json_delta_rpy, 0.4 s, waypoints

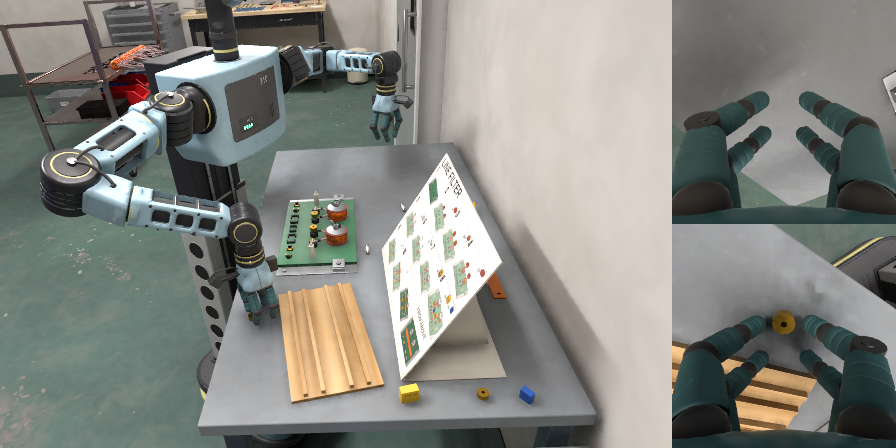R 324 -336 20, 0 0 -100, -85 53 0, 30, tips 19 -23 131, 19 23 131, -19 23 131, -19 -23 131. L 299 402 149, 0 0 -100, -16 -99 0, 25, tips 19 20 131, 19 -20 131, -19 -20 131, -19 20 131. Base. Camera 882 -922 713, -44 73 -53, 87 48 -6

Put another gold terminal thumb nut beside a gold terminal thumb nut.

{"right": {"position": {"x": 0.1, "y": 0.5, "z": -3.9}, "rotation": {"roll": 0.1, "pitch": -0.2, "yaw": 0.0}, "grip": 0.22, "thumb": {"thumb_x": 0.0, "thumb_y": 5.5, "thumb_z": 0.0}, "index": {"index_x": 0.0, "index_y": -5.5, "index_z": 0.0}, "middle": {"middle_x": 0.0, "middle_y": -5.5, "middle_z": 0.0}, "ring": {"ring_x": 0.0, "ring_y": 5.4, "ring_z": 0.0}}, "left": {"position": {"x": -0.3, "y": 0.1, "z": 0.0}, "index": {"index_x": 0.0, "index_y": 0.2, "index_z": 0.0}, "middle": {"middle_x": 0.0, "middle_y": 0.3, "middle_z": -0.8}, "ring": {"ring_x": 0.0, "ring_y": -0.2, "ring_z": -0.1}}, "base": {"forward": 0.2, "left": 0.0, "turn_left": 0.0}}
